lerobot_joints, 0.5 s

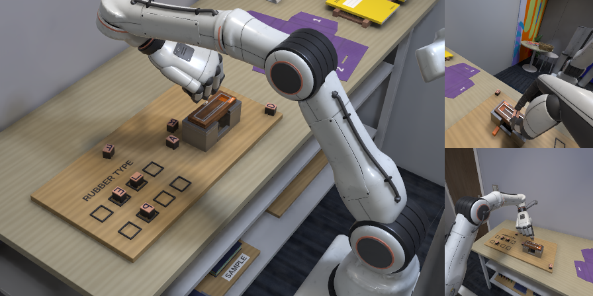R joints 1 33 71 -85 141 116, 589 -165 154, 7 -39 -92, -97 -25 3, 9, tips 22 44 176, 22 84 179, 10 64 89, -15 60 80, -31 60 72. Torso joints 374. Base. Camera -112 888 1106, 39 -63 -67, -83 -55 4
{"j1.pos": 1.2, "j2.pos": 32.7, "j3.pos": 70.7, "j4.pos": -84.6, "j5.pos": 140.8, "j6.pos": 115.6, "grip.pos": 6, "thumb_x.pos": 21.7, "thumb_y.pos": 43.8, "thumb_z.pos": 176.2, "index_x.pos": 22.4, "index_y.pos": 83.9, "index_z.pos": 178.6, "middle_x.pos": 9.6, "middle_y.pos": 64.0, "middle_z.pos": 89.2, "ring_x.pos": -14.6, "ring_y.pos": 60.2, "ring_z.pos": 79.8, "little_x.pos": -31.3, "little_y.pos": 59.6, "little_z.pos": 72.0, "t1.pos": 374.2, "forward.pos": 0.0, "left.pos": 0.0, "turn_left.pos": 0.0}

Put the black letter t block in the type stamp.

{"j1.pos": 2.5, "j2.pos": 37.1, "j3.pos": 65.7, "j4.pos": -88.2, "j5.pos": 156.5, "j6.pos": 115.7, "grip.pos": 0, "thumb_x.pos": 24.1, "thumb_y.pos": 62.6, "thumb_z.pos": 170.5, "index_x.pos": 25.4, "index_y.pos": 65.0, "index_z.pos": 172.2, "middle_x.pos": 9.6, "middle_y.pos": 64.0, "middle_z.pos": 89.0, "ring_x.pos": -14.1, "ring_y.pos": 59.7, "ring_z.pos": 80.5, "little_x.pos": -30.7, "little_y.pos": 59.6, "little_z.pos": 71.8, "t1.pos": 374.2, "forward.pos": -0.3, "left.pos": 0.0, "turn_left.pos": 0.0}
